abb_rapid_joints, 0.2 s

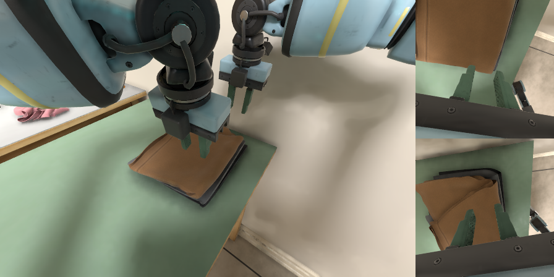R joints 155 23 -111 71 -65 86 -97, 629 -157 173, 11 2 -99, -62 -78 -8, 32. L joints 145 12 -83 98 -81 94 49, 473 -24 176, 21 -5 -98, -61 -79 -9, 32. Torso joints 275. Base. Head -9 39. Camera 238 -13 386, 77 -12 -63, -15 -99 0
T_ROB_R: MoveAbsJ [154.9,22.6,-110.9,71.4,-65.3,86.0,-97.4], vmax, fine, tool0;
T_ROB_R: g_MoveTo 32.3;
T_ROB_L: MoveAbsJ [145.5,11.6,-83.3,97.9,-80.6,94.0,49.3], vmax, fine, tool0;
T_ROB_L: g_MoveTo 32.2;
Set_torso [274.9];
Set_base [0.0,0.0,0.0];
Set_head [-8.6,39.0];

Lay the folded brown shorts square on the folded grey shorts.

T_ROB_R: MoveAbsJ [155.3,23.1,-110.8,72.0,-65.3,86.3,-97.3], vmax, fine, tool0;
T_ROB_R: g_MoveTo 39.3;
T_ROB_L: MoveAbsJ [144.9,12.8,-83.1,97.9,-80.5,94.3,44.6], vmax, fine, tool0;
Set_base [-0.2,0.0,0.0];
Set_head [-8.6,39.1];
